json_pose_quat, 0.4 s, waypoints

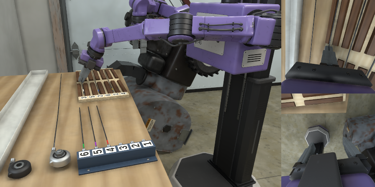R 326 -278 126, 0 0 -100, 0 -100 0, 94. L 625 -205 29, 44 -25 -86, -88 8 -47, 2. Camera 752 815 367, -34 -86 -38, -93 37 0
{"right": {"position": [0.326, -0.278, 0.126], "rotation": [0.000, -1.000, 0.000, 0.000], "gripper": 0.094}, "left": {"position": [0.625, -0.205, 0.029], "rotation": [0.085, -0.630, 0.731, -0.247], "gripper": 0.002}}

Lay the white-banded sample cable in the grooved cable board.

{"left": {"position": [0.625, -0.204, 0.029], "rotation": [0.083, -0.631, 0.732, -0.244], "gripper": 0.012}}
